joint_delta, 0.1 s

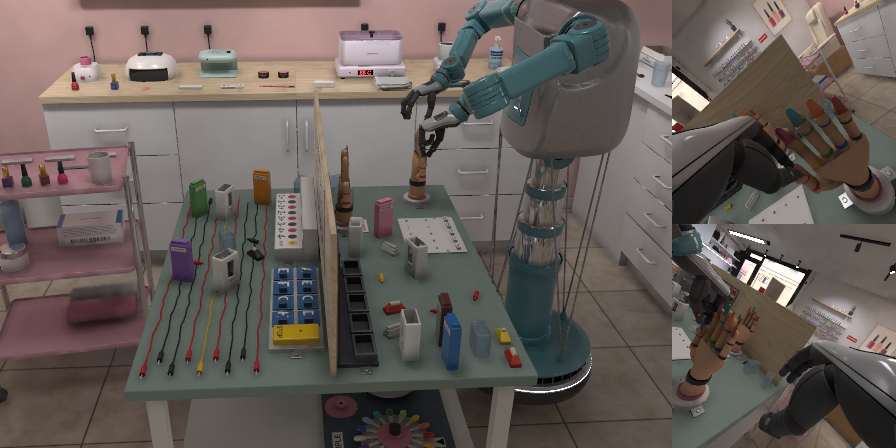R joints 50 75 -90 129 -24 -25 101, 385 -196 206, 28 36 -89, 84 36 41, 58, tips 15 10 124, 21 83 125, 4 83 125. L joints 75 23 -110 122 17 -94 116, 395 57 185, 16 -3 -99, -98 -10 -16, 0, tips 15 -39 124, 16 -53 126, 7 -45 63. Torso joints 417. Base. Camera 764 1960 921, -5 -89 -45, -100 5 0

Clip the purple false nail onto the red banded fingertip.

R500500500500500500500501t500500500i500500500m500499500 L508505511513512491493500t500502499i500498499m500500500
